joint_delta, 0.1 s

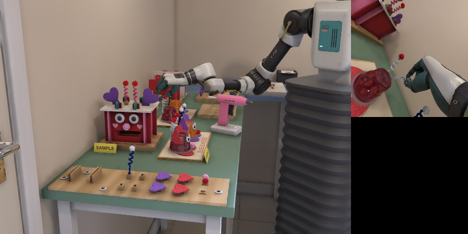R joints -2 36 103 -18 -39 31, 516 -474 100, 46 -49 -74, 85 -1 53, 0, tips 15 35 124, 16 56 125, 6 44 65, -10 41 58, -22 41 53. Torso joints 360. Base. Camera 1346 811 434, -56 -78 -27, -81 58 0

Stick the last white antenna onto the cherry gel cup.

R456454480262588544500t501511496i502490496m500501499r500501498l500501499 B500500500
